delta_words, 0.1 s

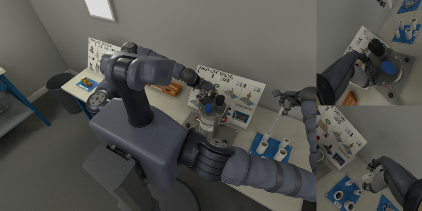R 510 733 562, 0 100 0, 35 0 94, 44, tips 15 17 124, 24 76 125, 7 76 125, -10 40 66, -21 39 59. L 174 759 689, 0 100 -1, -92 0 -38, 49, tips 15 -15 124, 24 -78 125, 6 -79 126, -10 -41 65, -21 -39 59. Base. Camera 1034, -9 75 66, 99 12 0

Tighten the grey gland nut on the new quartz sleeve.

R right 1 close 1t500499500m500500500r500500500l500501500 L right 1 ccw 22 close 1t500500500i500500500m500500500r500500500l501500501 B500500500
